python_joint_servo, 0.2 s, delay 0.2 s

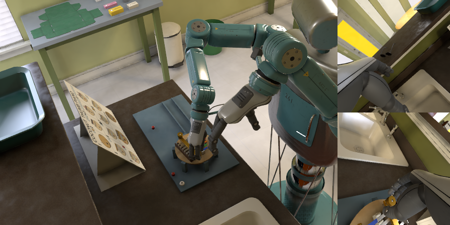R joints 109 34 -113 107 70 -44 47, 507 -76 112, 0 -2 -100, 79 61 -1, 27, tips 15 26 125, 24 68 125, 7 68 125. L joints 127 20 -57 45 64 -108 20, 563 240 525, 0 0 -100, -100 0 0, 96, tips 15 12 123, 21 -106 124, 4 -106 125. Torso joints 353. Base. Camera 876 701 1137, -25 -69 -68, -89 44 -13
right.servo_j([1.907, 0.592, -1.981, 1.861, 1.214, -0.760, 0.815])
right.gripper.move(0.027)
right.move_thumb(0.015, 0.026, 0.125)
right.move_index(0.024, 0.068, 0.125)
right.move_middle(0.007, 0.068, 0.125)
left.servo_j([2.217, 0.349, -1.000, 0.787, 1.113, -1.878, 0.341])
left.gripper.move(0.096)
left.move_thumb(0.015, 0.012, 0.123)
left.move_index(0.021, -0.106, 0.124)
left.move_middle(0.004, -0.106, 0.125)
torso.move(0.353)
base.move(0.000, 0.000, 0.000)

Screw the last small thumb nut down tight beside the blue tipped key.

right.servo_j([1.731, 0.617, -1.769, 1.615, 1.826, -0.797, -0.347])
right.move_thumb(0.015, 0.025, 0.125)
right.move_middle(0.007, 0.067, 0.125)
left.servo_j([2.215, 0.349, -1.000, 0.788, 1.113, -1.877, 0.342])
